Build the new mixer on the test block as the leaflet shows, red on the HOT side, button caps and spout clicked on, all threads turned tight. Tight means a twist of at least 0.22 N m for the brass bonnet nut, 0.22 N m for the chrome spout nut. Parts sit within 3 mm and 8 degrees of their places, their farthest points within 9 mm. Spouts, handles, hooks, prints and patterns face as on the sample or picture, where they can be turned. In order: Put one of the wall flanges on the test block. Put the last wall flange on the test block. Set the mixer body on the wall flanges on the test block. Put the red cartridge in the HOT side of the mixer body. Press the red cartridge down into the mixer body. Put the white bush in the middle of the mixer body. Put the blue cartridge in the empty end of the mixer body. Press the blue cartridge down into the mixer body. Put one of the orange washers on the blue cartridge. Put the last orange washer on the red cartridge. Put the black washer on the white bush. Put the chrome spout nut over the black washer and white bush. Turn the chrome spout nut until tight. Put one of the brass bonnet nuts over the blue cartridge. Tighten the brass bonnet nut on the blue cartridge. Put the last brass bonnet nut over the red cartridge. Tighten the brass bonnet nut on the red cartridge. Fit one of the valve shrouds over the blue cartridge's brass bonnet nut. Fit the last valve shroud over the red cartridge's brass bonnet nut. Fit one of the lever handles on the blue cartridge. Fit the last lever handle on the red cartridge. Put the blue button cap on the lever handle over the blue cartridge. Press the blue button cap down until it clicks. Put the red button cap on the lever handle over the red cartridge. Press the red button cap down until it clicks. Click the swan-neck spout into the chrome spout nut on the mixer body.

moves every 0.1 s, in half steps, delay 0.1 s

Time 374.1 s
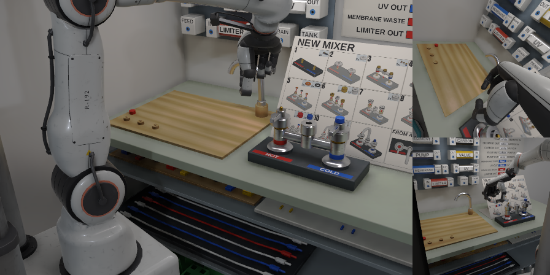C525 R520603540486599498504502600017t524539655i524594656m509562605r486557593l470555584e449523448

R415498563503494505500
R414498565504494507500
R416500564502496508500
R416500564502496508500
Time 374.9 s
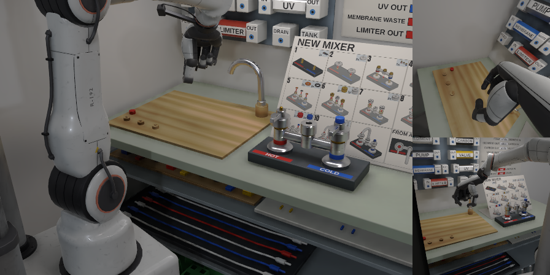C525 R482603569479598496497503600017t524539655i524594656m509562605r486557593l470555584e448523453

R415502567502496508500
R416508564504496507500
R418514563504496507500
R421524562504496507500
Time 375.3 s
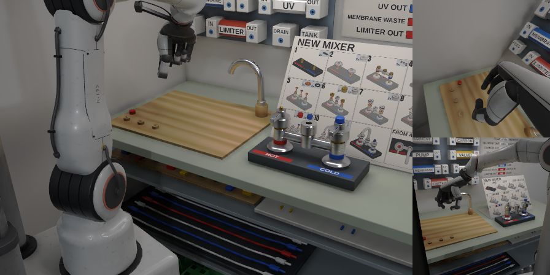C525 R463605584475597495493503600017t524539655i524594656m509562605r486557593l470555584e449525461

R423538561504496507500
R430554553503498505500
R440570546503498505500
R458576532
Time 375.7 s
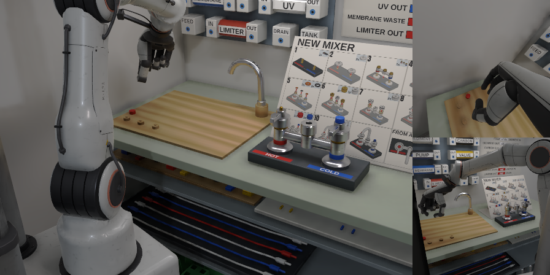C525 R446614597471596494489503599017t524539655i524594656m509562605r486557593l470555584e450528472

R475578521502500504500
R487568511
R497554504503500501500
R502534499
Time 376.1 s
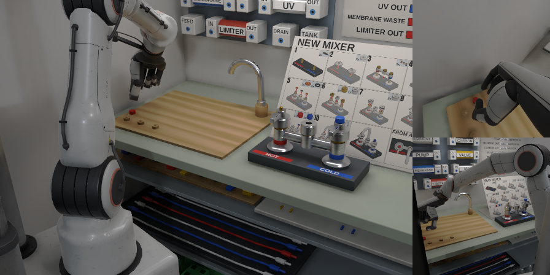C525 R441630601470595494488503599017t524539655i524594656m509562605r486557593l470555584e450530479

R502518499
R502508499
hold
R501500497
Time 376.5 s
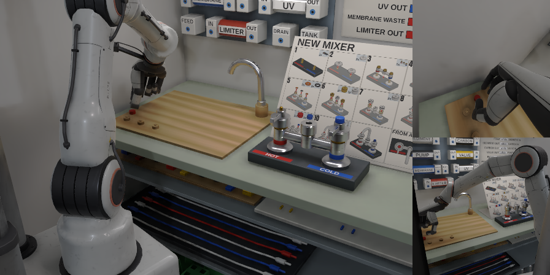C525 R441634601469595495488502599017t524539655i524594656m509562605r486557593l470555584e450531480

hold
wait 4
R503496496
hold
hold
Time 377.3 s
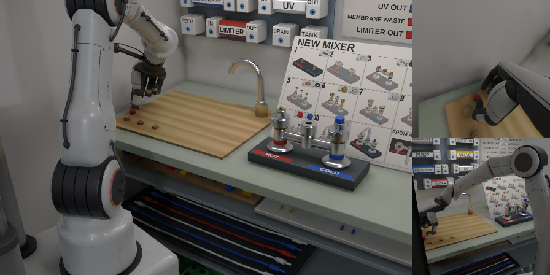C525 R441634601469595495488502599017t524539655i524594656m509562605r486557593l470555584e450531480

hold
R501506497
R501516497
R501526497
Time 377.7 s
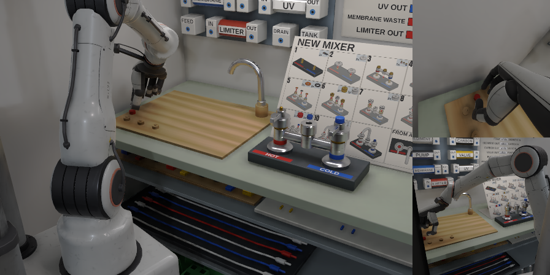C525 R441636601469595495488502599017t524539655i524594656m509562605r486557593l470555584e451531480

R501530497
R501524497
R501512497
hold
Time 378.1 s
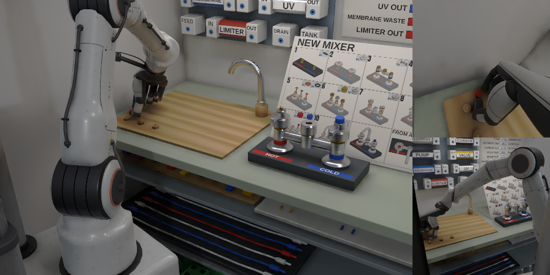C525 R441641601469595495488502599017t524539655i524594656m509562605r486557593l470555584e451532483

R498500496
hold
R499500498
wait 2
Rt500505500i500495500
hold
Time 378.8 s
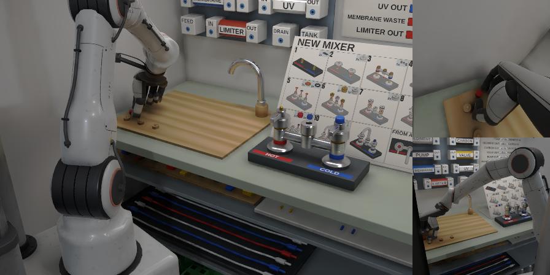C525 R441642601469595495488502599017t524539655i524594656m509562605r486557593l470555584e451532483

hold
Ri501495500
Rt500501500
Rt500501500i501495500
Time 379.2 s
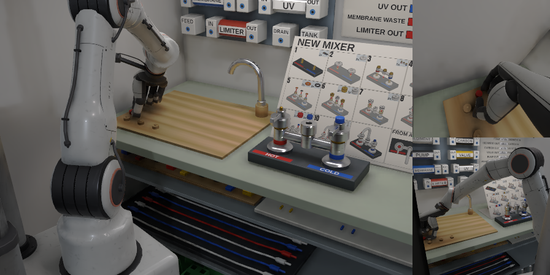C525 R441642601469595495488502599009t525544655i525588656m509562605r486557593l470555584e451532483

Rt500503500i500495500
Rt500503500i500495500
Rt499504500i500495500
Rt500499500i500499500
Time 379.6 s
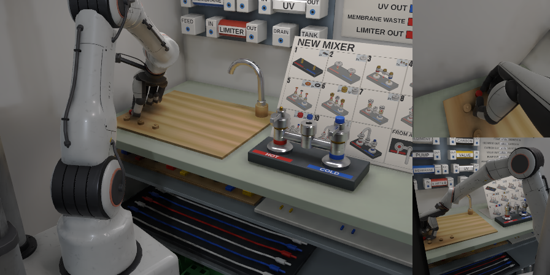C525 R441642601469595495488502599004t525547655i525583657m509562605r486557593l470555584e451532483

Rt500501499i500498499m500500498r500501499l500500499
Rt500502499i500497498m500500495r500500496l501501496
Rt500503499
Rm500500495r500500496l501501496
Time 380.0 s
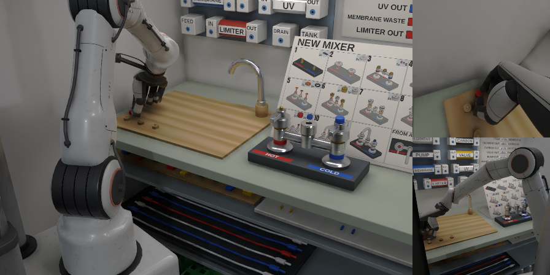C525 R441642601469595495488502599004t525547654i526582656m509562602r486557591l470556582e451532483

Ri500498500m500500496r499501497l500501497
Rr499501497
Rr499502498
R501492497
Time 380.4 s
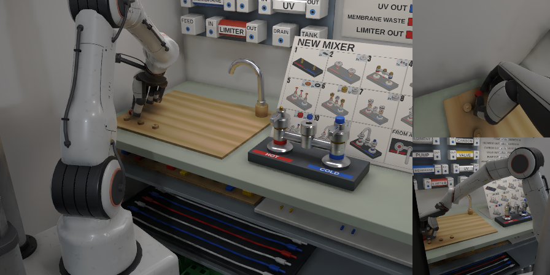C525 R441642601469595495488502599003t524547654i526581657m509562597r486557587l470557578e451532483

R501480497
R501456497
R503430496
R509410491
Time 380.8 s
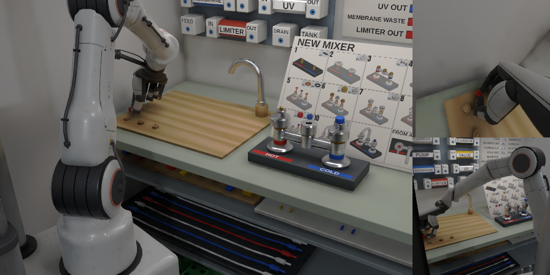C525 R441635601469595495489501599003t524547654i526582657m509562597r486559586l470557578e450530479

R517398485
R529398477t501503500i501497499m500501499r500500499
R541404466t501504499l500500499
R556416456i501496498m500501498r500501498l500500498
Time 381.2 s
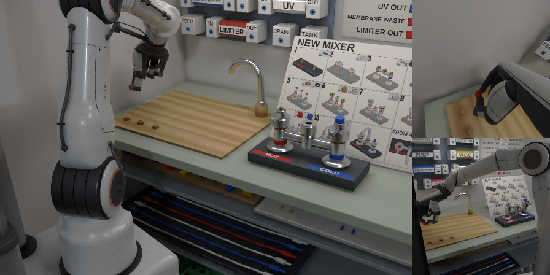C525 R446614597470595496489501599003t525547655i526581657m509562597r486558586l470557578e450527469

R567434446t500505499m500500497r500501497l500501497
R577454439m500500497r500501497
R583472434i500496498m500500497l501501498
R587486432t501504498r500501498
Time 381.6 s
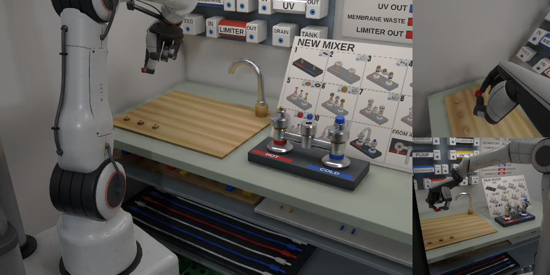C525 R461602586469595496489501599003t524548655i526581657m509563593r486559583l469558575e450525460

R589496431
R589500431496498502500
R589500431
R590500430
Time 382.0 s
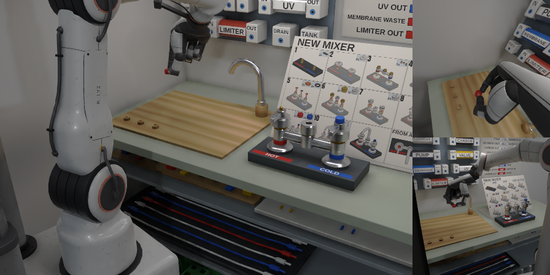C525 R480600571468595496489501599003t525548655i526581657m509563592r486560582l469558574e452524456

R589500431
R589500431
R589500431
R589500431496500500500
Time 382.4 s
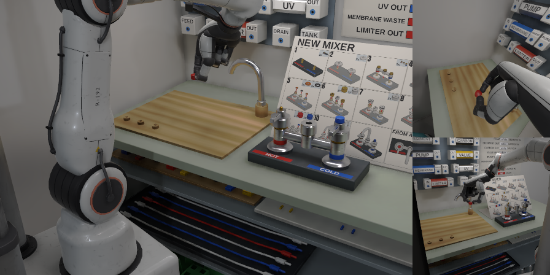C525 R499600556468595496489501599003t525548655i526581657m509563592r486560582l469558574e456524455

R589502431
R590502430
R589502431497498499500
R589500431
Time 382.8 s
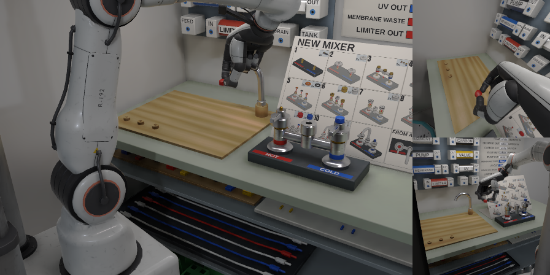C525 R519600541468595495489502599003t525548655i526581657m509563592r486560582l469558574e463526456

R587500432
R583502434
R575502440496498500500
R564502450
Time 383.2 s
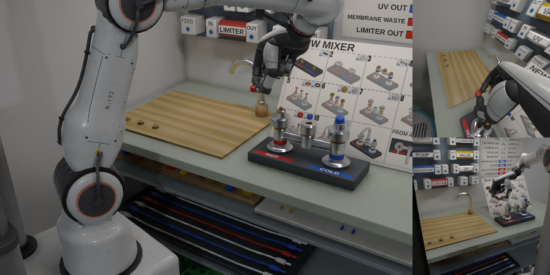C525 R537600527468595495489502599003t525548655i526581657m509563592r486560582l469558574e474529457

R552502461
R537500470
R521498480
R509500491
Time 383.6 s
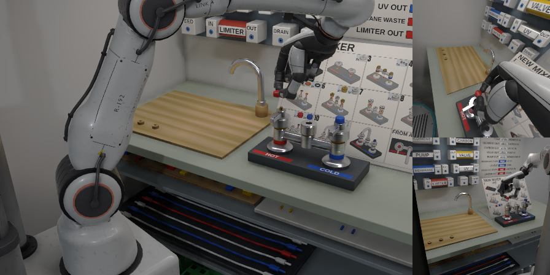C525 R547600520468594493488503599003t525548655i526581657m509563592r486560582l469558574e480532457

R503500496t500503499i500498499m500500501r500500501l500500501
R501500497m500500503r500499502l501499502
Rr500499503l501499503
Rm500500503
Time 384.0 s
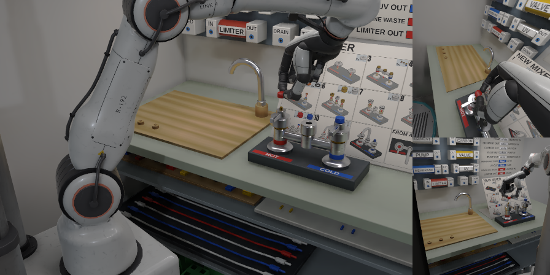C525 R548600519468594493488503599003t525548655i526582657m509563594r486559583l470558576e481532457

hold
hold
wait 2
R496498500
hold
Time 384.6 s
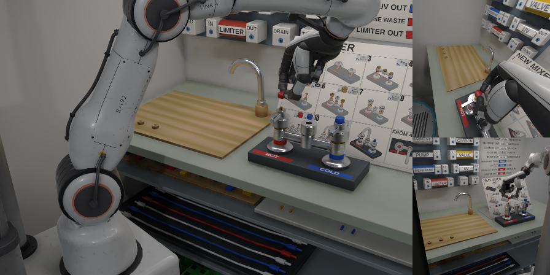C525 R548600519468594493488504599003t525548655i526582657m509563596r486559585l470557577e480532457

hold
hold
R499506498
R499514498498500501500
R497522499
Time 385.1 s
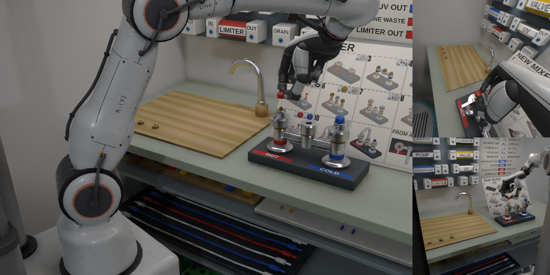C525 R548601519468594493488504599003t525548655i526582657m509563596r486559585l470557577e481532457

R497526499498500501500
R497522499
R499516498
R499512498
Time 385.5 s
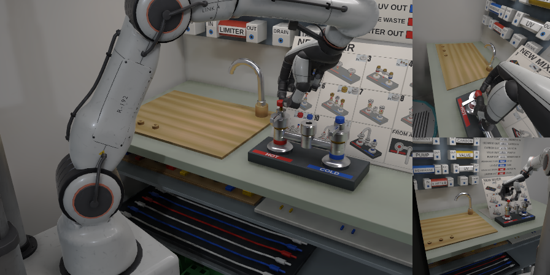C525 R548607519467594491488505599003t525548655i526582657m509563596r486559585l470557577e482533457

R499508498
R497504499
R497500499
hold
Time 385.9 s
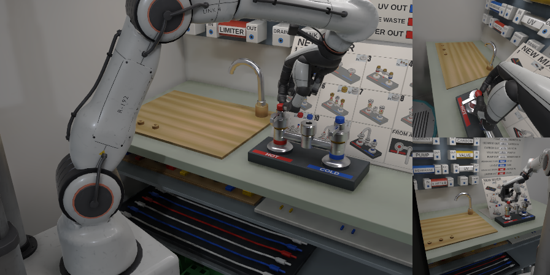C525 R548608519467594491488505599003t524547655i526582657m509563596r486559585l470557577e482533457

hold
Rt500501500i500499500
Rt499500500i500499500
Rt500499500i500501500
Rt500498500i500502500
Rt501498500i500503500
Rt500497500i499503500
Rt500494500i499507500m500500503r500500503l500499502
Rt500495500m500498505r500498504l500498504
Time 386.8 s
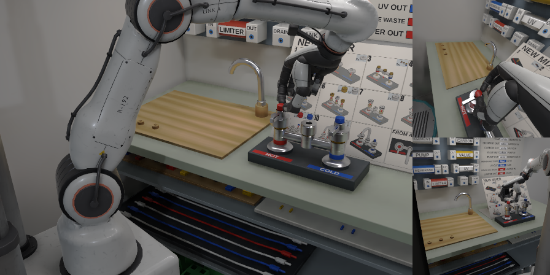C525 R548609519467594491488505599008t524545655i525585657m509563596r486559585l470557577e482533458

R496494497501500493500t500498500m500499507r500498507l501498504
R495490498504500485500t500501500m500499505r500498504l501499504
R490484498506500477500r500500503
R489482496508500471500m500501503r500500502l500500502
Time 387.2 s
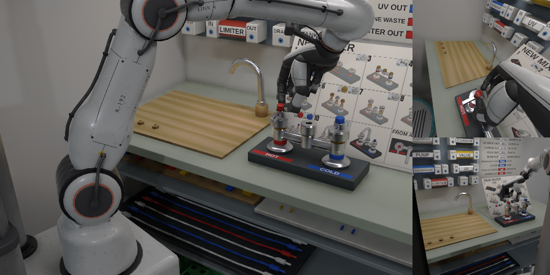C525 R548608519474596493488504599013t524542655i525591657m509561603r486557592l470555582e475530455

R489482496508500471500l500500502
R491486496506500472500
R494490496505500479500
R496492497504500489500
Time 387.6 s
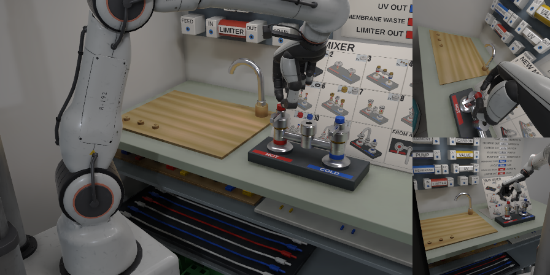C525 R547605519495600498489502599013t524542655i525591657m509562605r486557593l470555584e463525451

R497496499502500495500
hold
hold
hold
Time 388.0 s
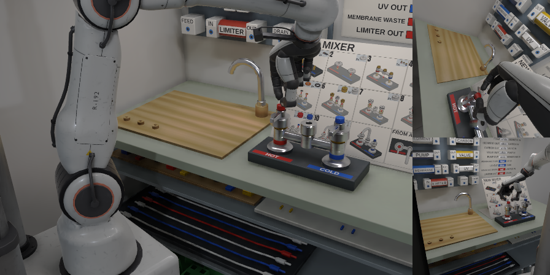C525 R547604519499600499489501599013t524542655i525591657m509562605r486557593l470555585e461525450

Rt500505500i501494500
hold
hold
Rt500503500i500494500
hold
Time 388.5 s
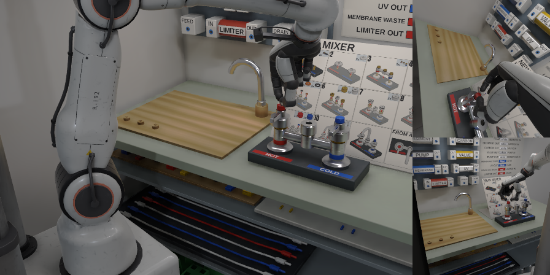C525 R547604519499600499489501599005t524547655i526585657m509562605r486557593l470555585e461525451

Rt500502500i500494500
Rt500503500i501494500
Rt500504500i501494500
Rt500504499i501495499
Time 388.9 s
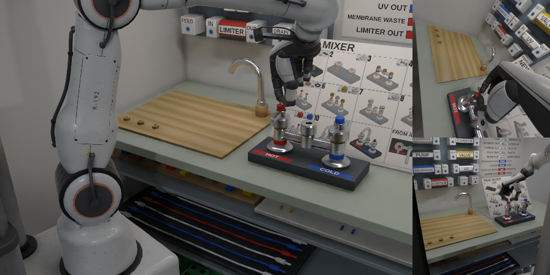C525 R547604519499600499489501599000t524550655i526578657m509562605r486557593l470555585e461525451

Rt500505499
R499502498t500504500
R499506498t500504500i500499500
R499512498t500504500
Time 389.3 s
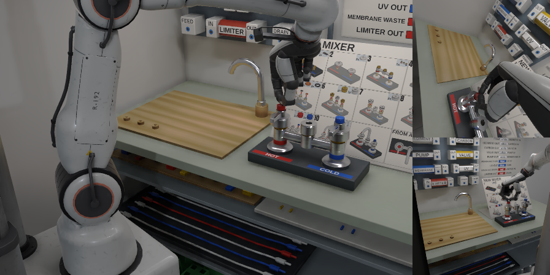C525 R547605519499600499489501599000t524555655i527575657m509562605r486557593l470555585e461525451

R499518498t500500499
R499526498t500501499i500498500m500500497r500501498l500501498
R499534498t502512494i502488494m500500495r500501496l501501497
R501540497t503524488i504479487r500500496l501501496
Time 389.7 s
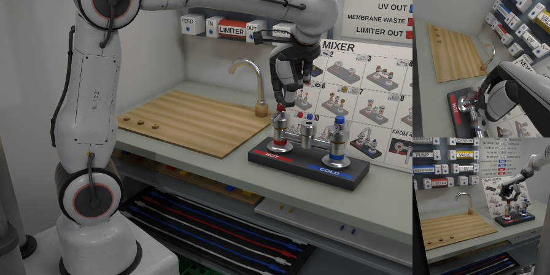C525 R547606519499600500489500599000t524555653i527573654m509562604r486557592l469556583e462525451

R501542497t505530483i506474482m500500495r500500496l501501496
R499544498i505475484m500500496r499500496l501501496
R499544498m500500496r499500496l501501497
R499544498t505529485m500500496r500501496l500501497
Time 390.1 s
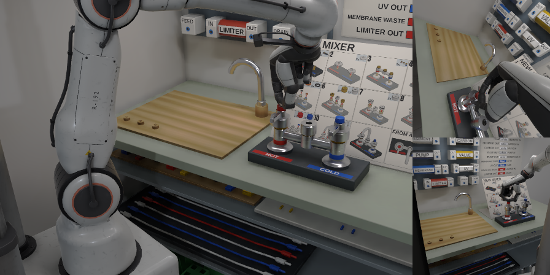C525 R547607519499600500489500599000t524556651i528571652m510562598r486557587l470557578e462525451

Rm500500496r500501496l500501497
R499538498m500500496r500501496l500501497
R499530498m500500496r500501496l500501497
R499514498t504526487i504479487m500500498r500500499l500500499
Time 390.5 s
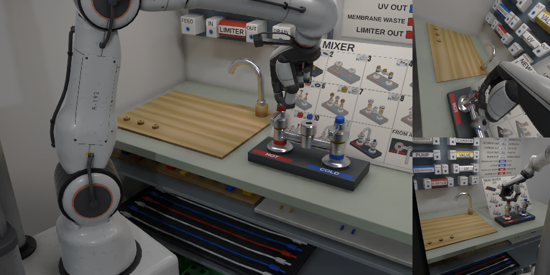C525 R547607519499600500489500599000t524557651i528571652m510562593r486558582l469558575e462525451

R499498498t502511495i501494496m499500503r500499503l501498503
R499486498t501492502i498513502m499499507r500499509l501498505
R498482501t500484504i497519503m499499513r500499507l501498509
R497486499m500500510
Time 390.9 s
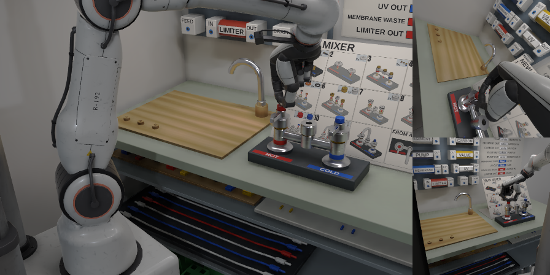C525 R547605519499600499489501599000t525555652i527577654m509562597r486557587l470557578e461525451

R499492498t500491501m500501507r500500503l500499505
Rr500500503
Rm500500501
Rr499500503
